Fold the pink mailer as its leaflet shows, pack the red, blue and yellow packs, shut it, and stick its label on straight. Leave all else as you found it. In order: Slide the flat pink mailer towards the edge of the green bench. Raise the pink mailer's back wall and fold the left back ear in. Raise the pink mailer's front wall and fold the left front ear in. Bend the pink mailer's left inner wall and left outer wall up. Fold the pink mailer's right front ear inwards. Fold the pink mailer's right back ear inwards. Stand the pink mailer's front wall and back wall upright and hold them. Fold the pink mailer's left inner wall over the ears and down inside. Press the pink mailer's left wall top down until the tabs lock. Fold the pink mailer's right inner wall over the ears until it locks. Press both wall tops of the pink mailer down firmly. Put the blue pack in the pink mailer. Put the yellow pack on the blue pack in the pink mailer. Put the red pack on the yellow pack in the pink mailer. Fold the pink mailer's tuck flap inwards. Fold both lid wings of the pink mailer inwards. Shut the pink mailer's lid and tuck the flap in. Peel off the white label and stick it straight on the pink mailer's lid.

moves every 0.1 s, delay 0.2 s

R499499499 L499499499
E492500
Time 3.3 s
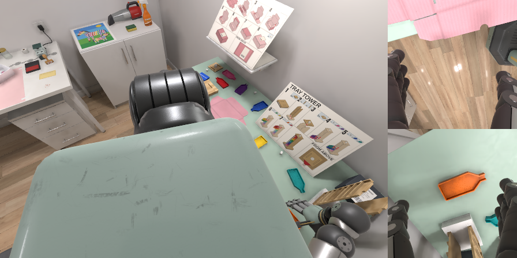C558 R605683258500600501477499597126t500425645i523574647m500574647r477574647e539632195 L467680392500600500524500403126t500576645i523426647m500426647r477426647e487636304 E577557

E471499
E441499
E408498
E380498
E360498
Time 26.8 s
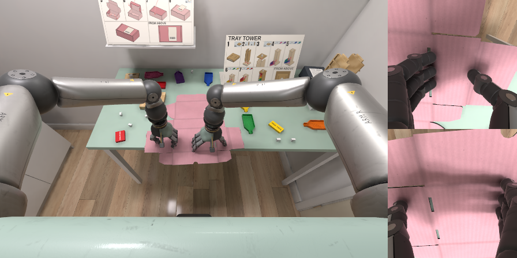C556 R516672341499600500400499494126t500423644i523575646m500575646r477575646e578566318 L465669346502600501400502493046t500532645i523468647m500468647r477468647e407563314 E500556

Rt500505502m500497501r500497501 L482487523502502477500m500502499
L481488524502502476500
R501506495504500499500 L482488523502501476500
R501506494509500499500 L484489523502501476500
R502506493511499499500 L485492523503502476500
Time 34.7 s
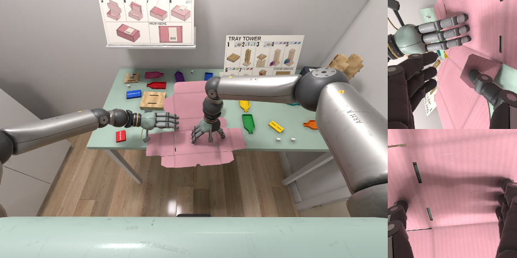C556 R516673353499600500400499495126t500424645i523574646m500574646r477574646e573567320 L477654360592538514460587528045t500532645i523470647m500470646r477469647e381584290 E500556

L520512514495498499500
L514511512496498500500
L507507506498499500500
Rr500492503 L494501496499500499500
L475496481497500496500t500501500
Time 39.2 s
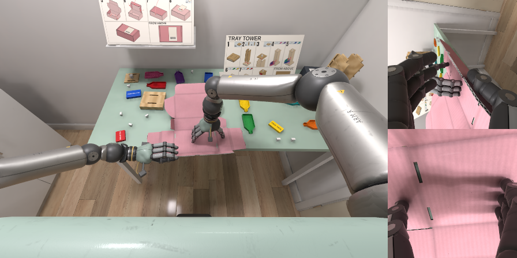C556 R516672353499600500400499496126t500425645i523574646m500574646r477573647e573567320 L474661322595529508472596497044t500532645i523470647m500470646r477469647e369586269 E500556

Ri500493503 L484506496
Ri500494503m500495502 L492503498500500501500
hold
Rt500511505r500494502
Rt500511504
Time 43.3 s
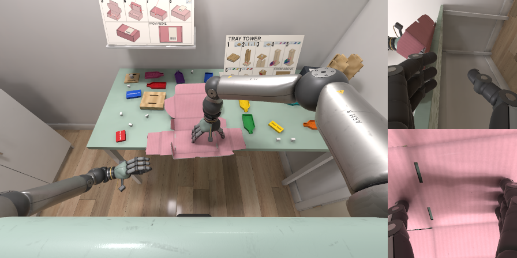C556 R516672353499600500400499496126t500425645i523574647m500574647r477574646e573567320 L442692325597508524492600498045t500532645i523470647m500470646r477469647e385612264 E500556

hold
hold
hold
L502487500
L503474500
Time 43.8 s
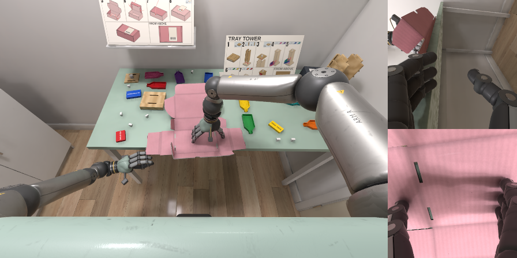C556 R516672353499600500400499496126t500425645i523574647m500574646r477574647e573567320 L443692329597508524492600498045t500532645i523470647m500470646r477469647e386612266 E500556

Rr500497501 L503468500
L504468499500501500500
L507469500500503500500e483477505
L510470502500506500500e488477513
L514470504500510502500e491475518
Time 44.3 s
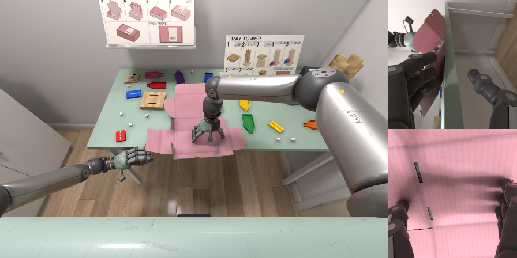C556 R516672354499600500400499496126t500425645i523574647m500574646r477574647e573567320 L445676329597509522491600498045t500532645i523470647m500470646r477471647e375600264 E500556

Ri500496501r500497500 L516472504499512505500r500498500
Rt500507503 L517474504499512509500
L519476504499511513500
Rr500497501 L521479504499506515500r500498500
L524481504500502515500
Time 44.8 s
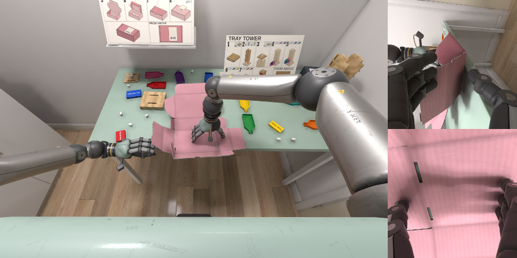C556 R516672353499600500400499496126t500424645i523574646m500574646r477574646e573567320 L454662331598521503479598499045t500532645i523470647m500470646r477470647e370583274 E500556

L526484504500501515500
L528487504500501515500
Ri500497502r500497502 L531492504500501511500r500498500
Rm500497502 L530496503500500506500
L519499501r500498500
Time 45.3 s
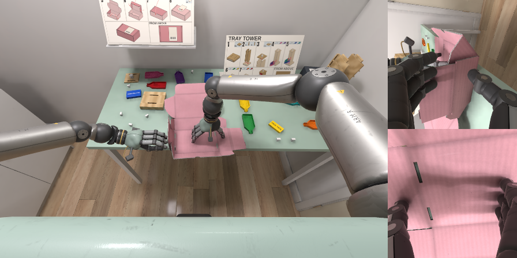C556 R516672353499600500400499496126t500424645i523574646m500574646r477574646e573567320 L466655333590544502456590499045t500532645i523470647m500470646r477470646e368574278 E500556

Rr500497502
L501500500
hold
Rr500497501
L499494500500501504500t500503500i500497500m500497501r500495501
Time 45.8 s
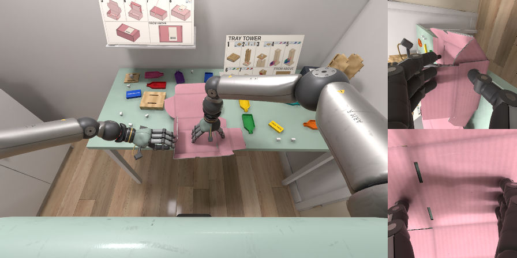C556 R516672353499600500400499496126t500425645i523574647m500574647r477574647e573566320 L472655333588547502453588499045t500532645i523470647m500470646r477469646e370574281 E500556

Ri500497501 L494481500500502513500t500507500i500493500m500493501r500490501
Rm500496501 L491472499500504520500t500510500i500490500m500490501r500486501
L492472498501507522500t500512500i500488500m500488500r500483500e502466514
R504502496 L495476497502509522500t500513500i500488500m500488500r500481499
R510484495 L498479498503510521500t500513500i500488500m500488500r500489499
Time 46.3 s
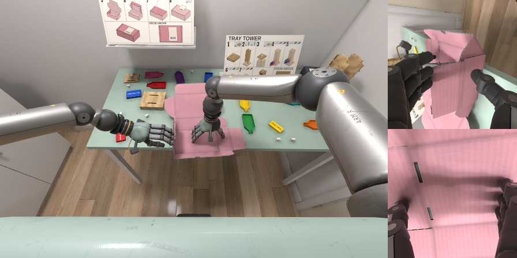C556 R516672353499600500400499496126t500425645i523574647m500574647r477574647e573567320 L469647333577564499436577501058t500538645i523463647m500463647r477460647e369567282 E500556

R516471492499499505500t500506502e531483496 L501481497503512521500t500513499i500488499m500488499r500493499
R521469487499500517500t500499499i500500499m500501499r500501499e563487483 L504481496504512520500t500513500i500488500m500488500r500495500
R526477481499500527500t500495498i500502499m500503499r500502499e583498467 L507483495504513519500t500514499i500488499m500488499r500492500
R529481479498500532500t500494498 L510487496504515516500t500512500i500488500m500488500r500490500
R529482480498499533500t500495498 L511491498504517512500t500511500i500488500m500488500r500489500
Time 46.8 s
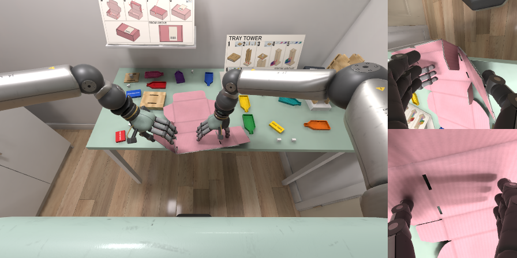C556 R524661347478598498403478495125t500429647i523572647m500572647r477572647e599562312 L468636330544589490414545523097t500558645i523443647m500443647r477443647e379550295 E500556

R529485480498499532500t500496499 L510495499503519508500t500513500i500489500
R528487479498500532500t500498499 L510497499503521506500t500509501i500490500m500490500r500491500
R526489478498500533500 L511499500503522504500
R524492477499500533500t500501500 L512500499503522503500t500504500r500495500e529489517
R523496476499500533500 L513502500503522503500
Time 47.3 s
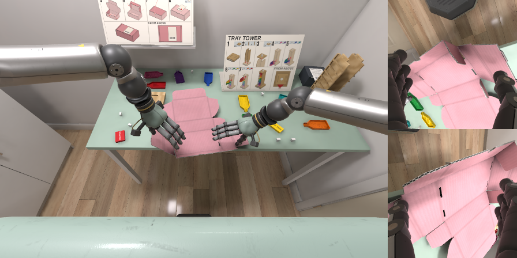C556 R537652337427568495432427497126t500424645i523574647m500574647r477573647e629567283 L473634330525595484423530556126t500573645i523426647m500427647r477428646e393543307 E500556

R522498476498500532500 L514502500503522503500
R521501475498500532500 L514503500503523503500
R513504478499500527500 L513504501503522502500
R495508488500500515500 L513506500503521502500
R479511497 L513508500503521502500
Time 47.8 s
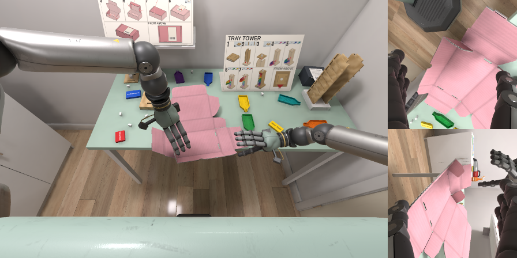C556 R548651325402518493482402499126t500425645i523574647m500574647r477573647e633578269 L480635331512597481452522585126t500576645i523426647m500426647r477426646e408538315 E500556

R472511500 L514512500504520502500
R477509501 L514519499504518502500
R488505500 L513526499503515501500e528508507
R497501499500500500500 L510532499502512500500
L507535499502509500500
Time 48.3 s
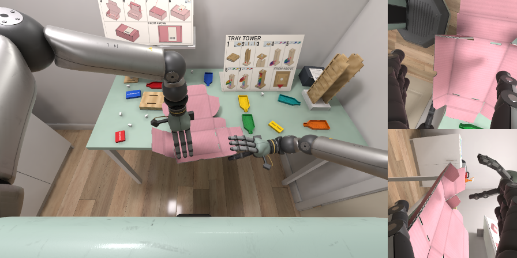C556 R538655325401514493486401499126t500425645i523574647m500574647r477573647e629585272 L488644331502599484484516597126t500576645i523426647m500426647r477426646e424539320 E500556

L505538499502506500500
L502538499
L500535499
L499526499
R499499499 L499519499
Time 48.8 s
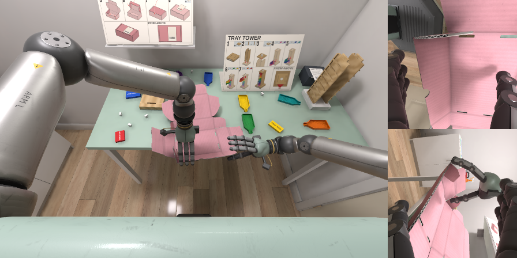C556 R538655325401514493486401499126t500425645i523574647m500574647r477573647e629585272 L491664331501599486493514599126t500576645i523426647m500426647r477426646e432551322 E500556

L499516499
L499514498
L499510499i500501500
L499509500
Lt500497501m500501500
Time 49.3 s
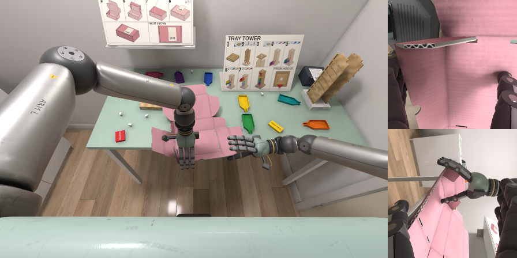C556 R538655325401514493486401499126t500425645i523574647m500574647r477573647e629585273 L491670332501599489493511599126t500578644i523424646m500426647r477426646e433556323 E500556

Li500503501
Lt500497501
Lt500497501
R498500501 Lt500496501i500504501
R498500502 Lt500496502i500504502m500502501
Li500505502
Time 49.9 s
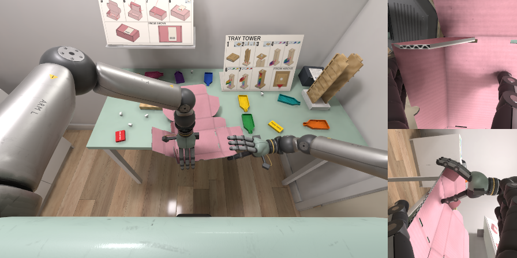C556 R538655325401514493486401499126t500425645i523574647m500574647r477573647e629585273 L491671332501600491492509599126t500577644i523424646m500425646r477426646e433556323 E500556

R499499501 Lt500495502m500503501
Lt500495502
hold
R498500501 L498507501t500494503i500506503
R496500505 L496507505
R494499509 L493507510m500503501
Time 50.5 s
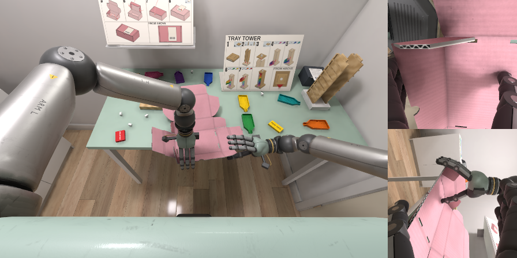C556 R538655326401514493486401499126t500425645i523574647m500574647r477573647e628585274 L491671332501600491492509599126t500577644i523425646m500426646r477426646e433556323 E500556

R493499511e494500510 L490507512t500494503i500507503
R492500510 L488507512i500508503
R494500506 L490507507
Lt500493502i500508503
Li500508503m500502501
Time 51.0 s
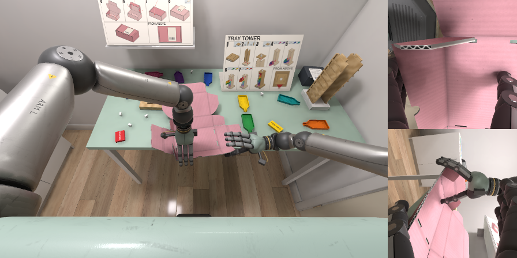C556 R535655330401513493487401499126t500424645i523574647m500574647r477573647e626586277 L489671337501600490493510599126t500577645i523424646m500426646r477426646e432556322 E500556

hold
Lt500493503
Li500508503
Lt500492503i500509503
R498500499 Lt500492503
Lt500491503
Lt500491504
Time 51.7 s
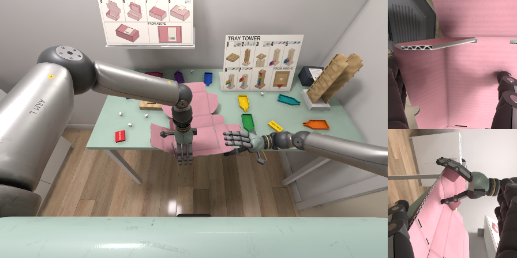C556 R534655330401514493486401499126t500424645i523574647m500574647r477573647e625586277 L489671337501599490494510599126t500577644i523426646m500426646r477426646e432556322 E500556

Li500508504
hold
R504498502500498500500 Lt500491504
R514497506500494500500 Li500510504m500502502
R515492511500493500500 Lt500490504
R508485516 Li500511504
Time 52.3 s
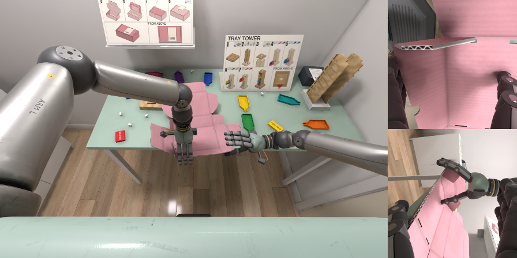C556 R536655331401513491487401499126t500424645i523574647m500574647r477573647e625586278 L489671338501599490494510599126t500577645i523424646m500426646r477426646e432556322 E500556

R497481517 Li500511504
R490480517 Li500511504
R484482514 Li500511504
R479484511 Lm500505501
R474489507 Li500511504
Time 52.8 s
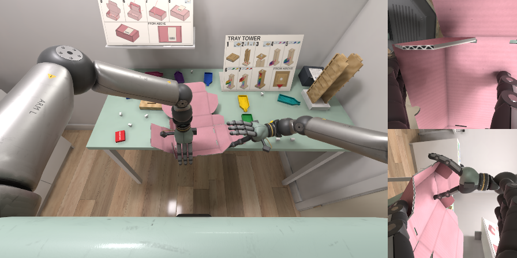C556 R536646339402513486487401498126t500423645i523574647m500574647r477573647e623582284 L488670337501599490493510599126t500576645i523425646m500424647r477426646e432555322 E500556

R472493502 Lt500489504m500505501
R472498498
R474503493t500502501
R476508489 Li500512504
R479513485
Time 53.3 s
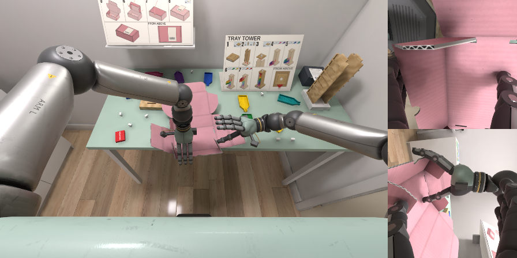C556 R524643340402514486486401498126t500423645i523574647m500574647r477573647e621583287 L489670337501599490493510599126t500576645i523425646m500427647r477426646e432555322 E500556

R485511487 Lm500502501
R493506493t500501500
R506501506 Lt500489504
R520499520
R528497529t500499499
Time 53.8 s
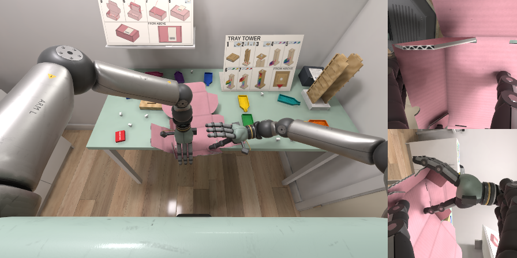C556 R517648335402513486487401498126t500426646i523574647m500574647r477573647e619587286 L489670337501599490493510599126t500576645i523426646m500426647r477426646e432556322 E500556

R531496532t500498499 Lt500488503
R529498533501501498500
R526500536503504496500 L494508499m500502501
R522501537505506495500 Lt500488504i500512504
R521502538506506494500
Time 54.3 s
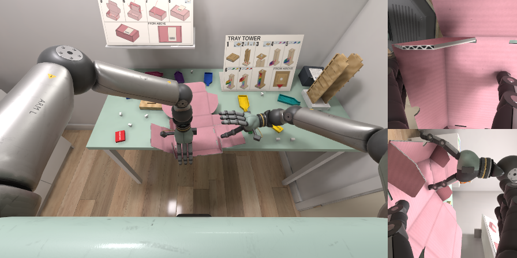C556 R534647354402516489484401496126t500425645i523574647m500574647r477573647e615583293 L489670337501599490493510599126t500576644i523425646m500426646r477426646e432555322 E500556

R518505539506507494500 Lt500488505
R510509541506507494500
R500514541506507494500
R492518542506507493500 Lt500487505m500503501
R479516530504506495500
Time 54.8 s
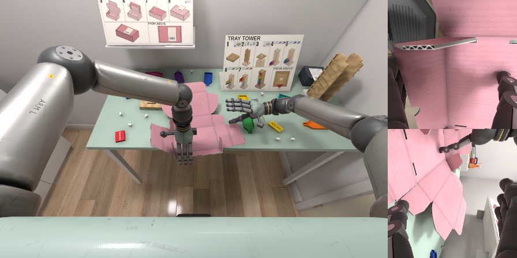C556 R541650373403526501475404489126t500425645i523574647m500574647r477573647e608583299 L488670337501599490493510599126t500576644i523426646m500426646r477426646e432555322 E500556

R461508510
R464497493501500500500
R486487485501498502500t500499500
R502481482500496505500
R502479480500494507500
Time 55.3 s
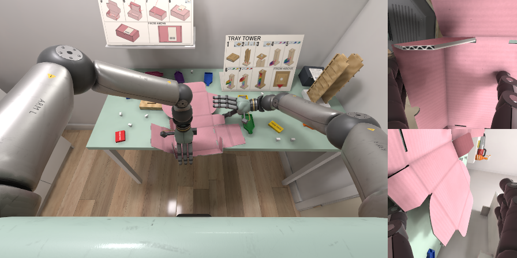C556 R529653380405529507470406485126t500424644i523574647m500574647r477573647e601586303 L489670337501599490493510599126t500576645i523426646m500426646r477426646e432555322 E500556

R495481481500492507500
R488484482500492507500
R482489486500493507500t500502501
R478494490499495505500 Lm500503502
R473499495499497503500t500503502
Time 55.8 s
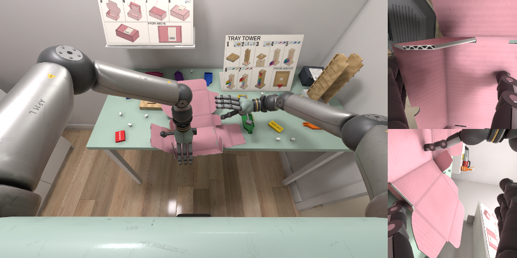C556 R526644371402517495484403482126t500422644i523574647m500574647r477573647e604585301 L489670337501599490493510599126t500576645i523426646m500426646r477426646e432555322 E500556

R471503500
R473509504t500503502
R477515507t500503501 Lt500487505
R483514506 Li500511505
R492507503
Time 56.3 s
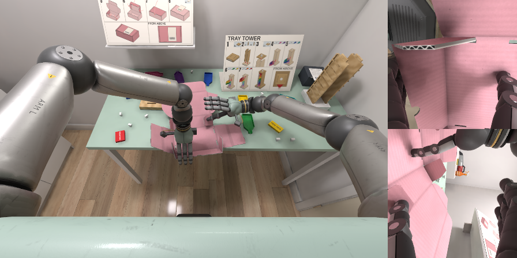C556 R513647371401514492488402482126t500425646i523574647m500574647r477573647e594589305 L489670337501599490493510599126t500576645i523426646m500425647r477426646e432555322 E500556

R503501497506497499500t500500499 Li500512505m500505501
R513499489515491497500t500499499
R520499484522486495500
R522499482524485495500t500497498
R522501484524485495500 Li500514504
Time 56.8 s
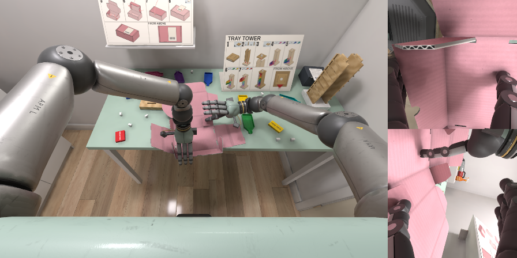C556 R516649368403520484487408462126t500427646i523574647m500574647r477573647e594585307 L489670337501599490493510599126t500576645i523424646m500427647r477426646e432555322 E500556

R522503485523485495500
R521505489523485494500t500498500 Li500514504
R520508493524485494500
R518510499523485495500 Lm500502501
R517513504523485495500
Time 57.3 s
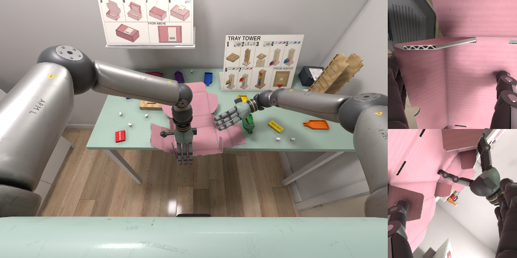C556 R529652361412539472496436424126t500424644i523574647m500574647r477573647e599572309 L489670337501599490493510599126t500576645i523427646m500427647r477426646e432555322 E500556

R516515509523485494500t500501500
R516517513524485494500 Lt500487504m500502501
R514517515523485495500 Li500512505
R514518517523485494500 Li500511505
R511515514518489495500 Lt500488504
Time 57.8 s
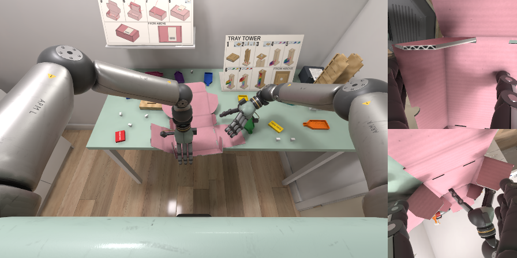C556 R538660365424558470514470406126t500425645i523574647m500574647r477573647e594568313 L489670337501599490493510599126t500575645i523427646m500426646r477426646e432555322 E500556

R505506506509495498500 Lm500502502
Li500514505
hold
Li500515505
Li500500499m500498498r500502500
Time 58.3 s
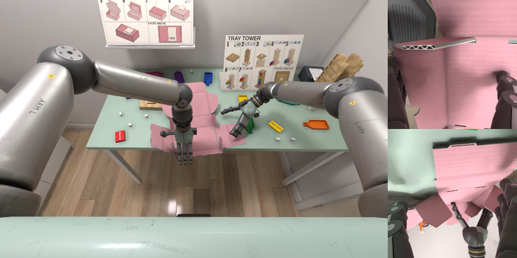C556 R542665370431567474526490404126t500424645i523574647m500574647r477573647e589569315 L489670337501599490493510599126t500575645i523424646m500424646r477426646e432555322 E500556

Li500504501r500514504
Lr500515504
Li500504502r500515504
Li500504501r500515504
Lr500515504
Li500503501r500515504
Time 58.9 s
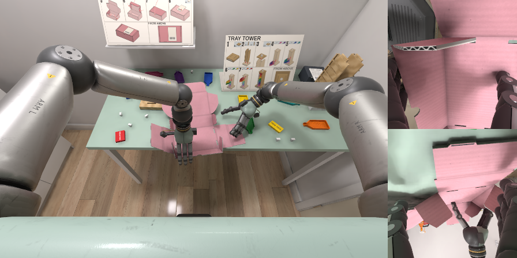C556 R542665370431567474526490404126t500424645i523574647m500574647r477573647e589569315 L489670337501600490494510599126t500575645i523424646m500422645r477432648e432555322 E500556

R499500500
hold
hold
Lr500509502
Lr500509501
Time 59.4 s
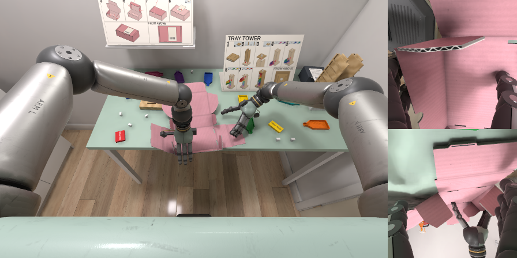C556 R542665370430567474526490404126t500424645i523574647m500574647r477573647e589569315 L489670338501600491494509599126t500575645i523427646m500422645r477441650e432555322 E500556

Lr500510501
Ri500507497m500507497r500507497 Lr500510501
Ri500514493m500514493r500514493 Lr500509501
Ri500514493m500514493r500514493
Ri500514492m500514492r500514492
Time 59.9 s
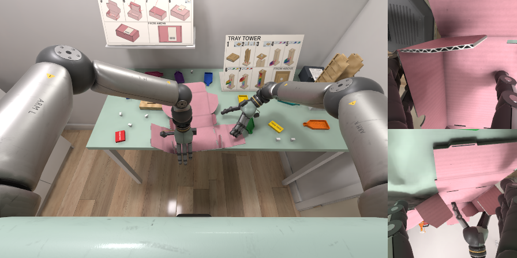C556 R542665370430567474526490404126t500424645i523576646m500577646r477576646e589569315 L489670338501600491494509599126t500574646i523427646m500422645r477450652e432555322 E500556

Ri500513491m500513491r500513491
Ri500513491m500513491r500513491
Ri500511491m500512490r500511491
Ri500508494r500508494
Ri500505496m500503497r500505496
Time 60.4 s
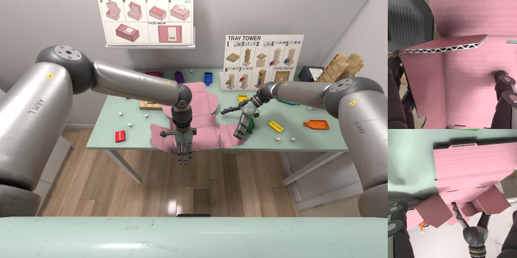C556 R542665370430567474526490404126t500424645i523599632m500600631r477599632e589569315 L489670338501600492494508599126t500573646i523427646m500422645r477454652e431555322 E500556

Rm500505496
Rm500505495
hold
Ri500500499m500500499
Li500502500m500506502r500496498
